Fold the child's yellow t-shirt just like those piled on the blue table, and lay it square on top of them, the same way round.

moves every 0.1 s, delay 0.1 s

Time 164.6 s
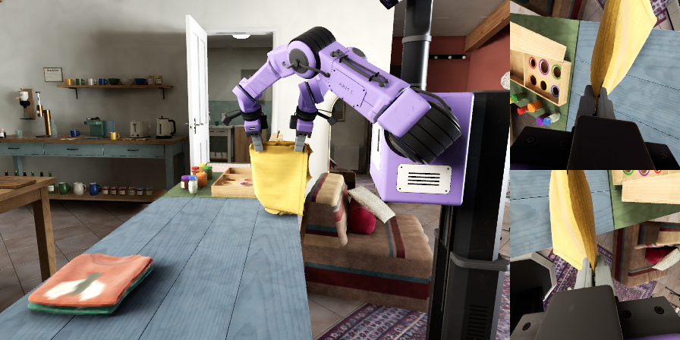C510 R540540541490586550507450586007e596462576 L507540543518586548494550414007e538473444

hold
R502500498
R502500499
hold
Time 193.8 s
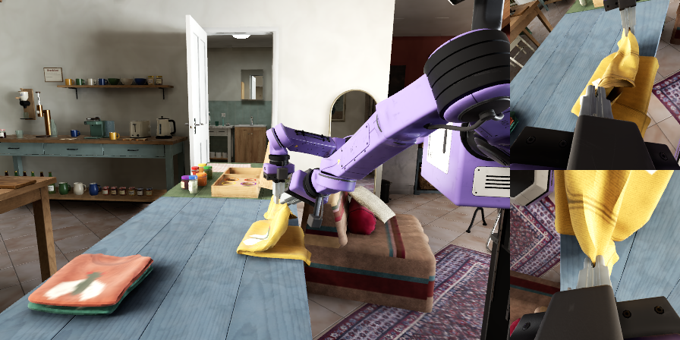C510 R523583521500600500403500476004e598541560 L522564464455548576586547521003e573493355

R499497499500504500500 L492495500502496493500
R500498499 L493496499502496494500
R500498499500503501500
R501499500
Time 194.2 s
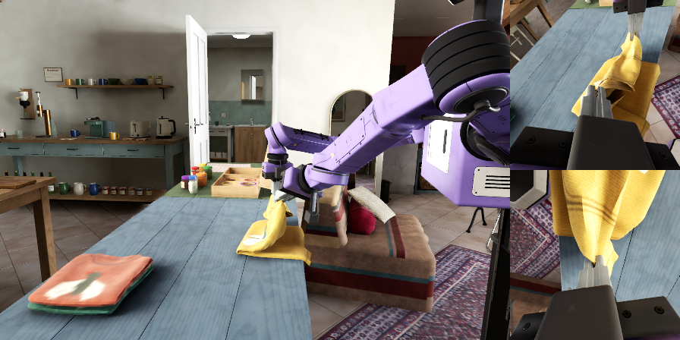C510 R522582521500600500402500480004e597540560 L519562464456549575588539527003e573491356

hold
L501500500
R502500500500500500500
hold
hold
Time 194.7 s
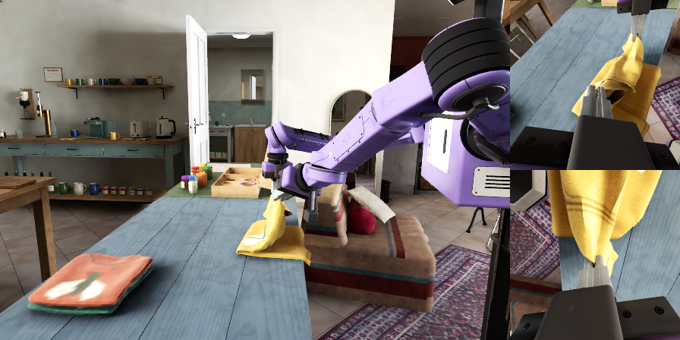C510 R521581521500600500402500481004e597540560 L518561464456549575588537528003e573490356

B508500500
B521500500
B537500500
B549500500
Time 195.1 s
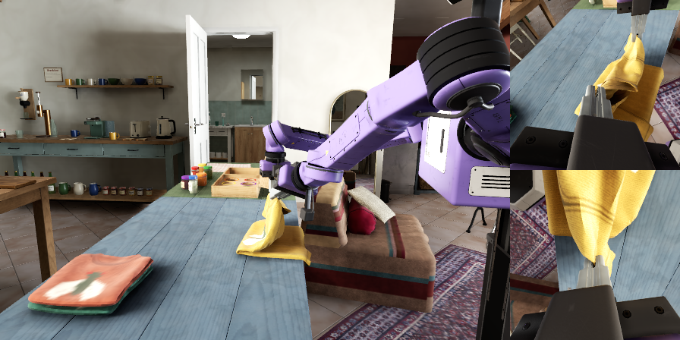C510 R518580521499600501402499481004e594540561 L514560465455549575588538528003e570490357

B558500500
B562500500
B561500500
B554500500
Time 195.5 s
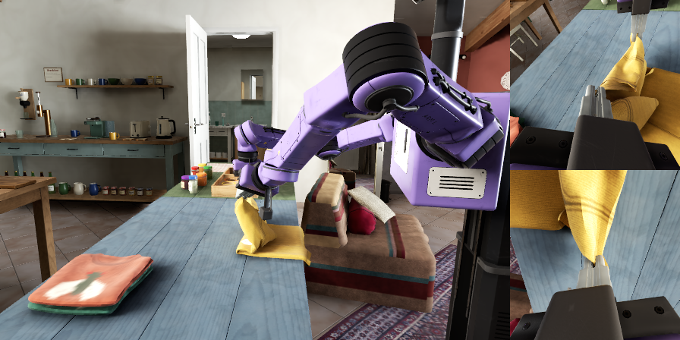C510 R494581526500600501402500481004e573540566 L490561470456549575588537528003e546489366

B544500499
R504498497 B530500499
B515500500
hold
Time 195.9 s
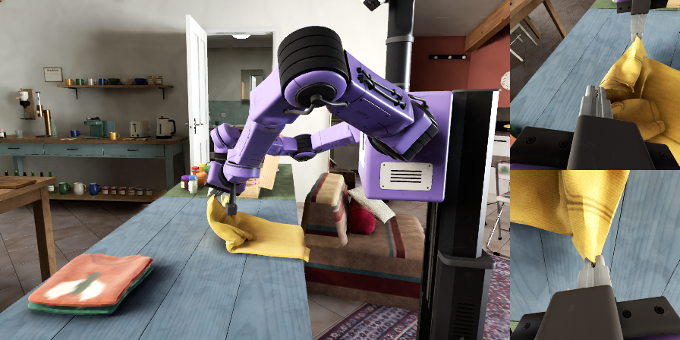C510 R476583534501600499402501482004e555540571 L472563478456551574589537527003e529490368

hold
hold
hold
hold
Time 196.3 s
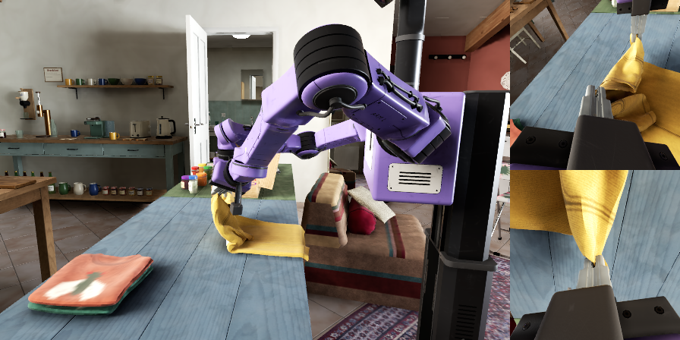C510 R480580530499600501402499481004e553540571 L476560473455548575588538528003e530490367

hold
hold
hold
hold
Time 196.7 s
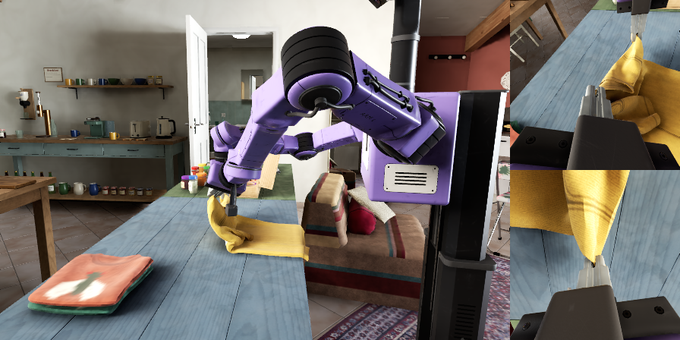C510 R477582532500600500402500481004e554540571 L473562476456550574589537528003e528490369

hold
hold
hold
hold
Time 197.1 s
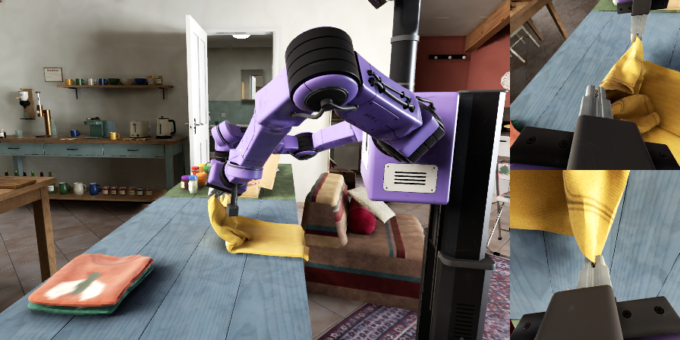C510 R478581530500600501402500481004e553540570 L474561474456549575588537528003e529490367

R502501504 L502500504
R502501502
hold
hold
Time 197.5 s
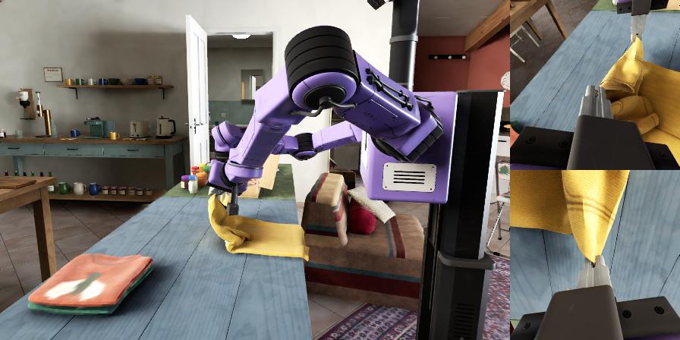C510 R478582532500600500402500481004e553540570 L474561476456550575589537528003e529490367

hold
hold
hold
hold
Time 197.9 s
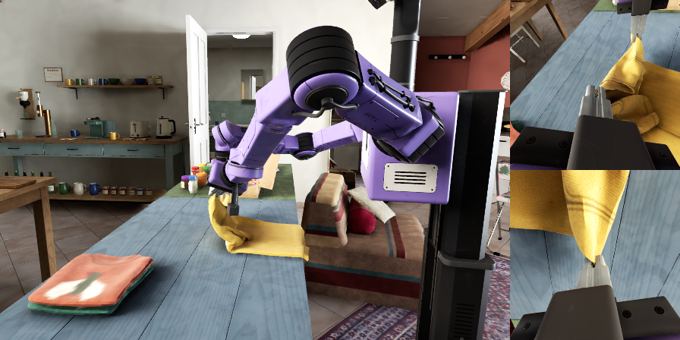C510 R478581531500600501402500481004e553540570 L474561475456549575588537528003e530490367

hold
hold
hold
hold
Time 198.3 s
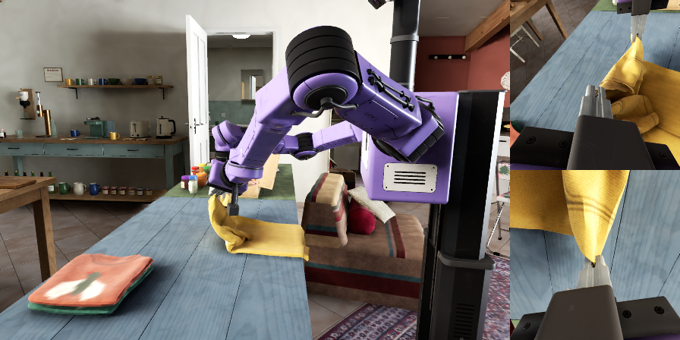C510 R478581531500600501402500481004e553540570 L474561475456549575588537528003e529490367

L501500500
R501501501500503500500 L498500500501498496500
R499501501499506500500 L494500499503497492500
R498502501499508500500 L491501499504495488500
